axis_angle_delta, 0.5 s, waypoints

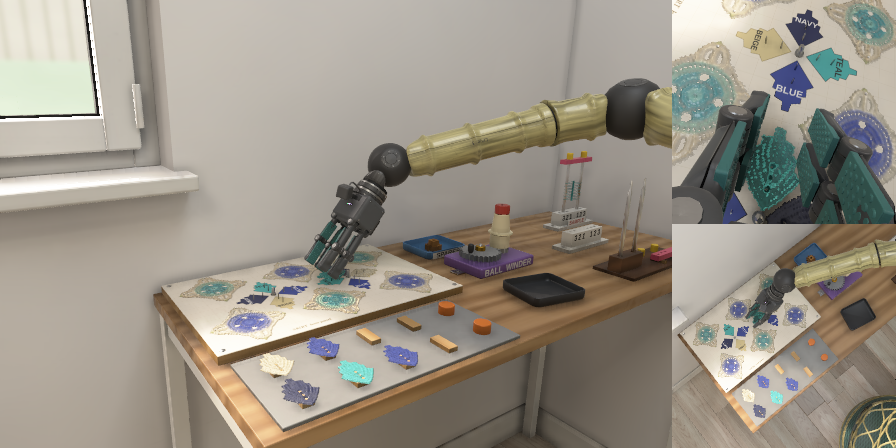R 890 -201 59, 28 59 -76, 90 -43 1, 35. Base. Camera 388 571 390, 51 -82 -27, -85 -53 0

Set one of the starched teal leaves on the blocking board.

position: 0.0 0.0 -1.2; gripper: 3.1
base: 0.0 0.0 0.0
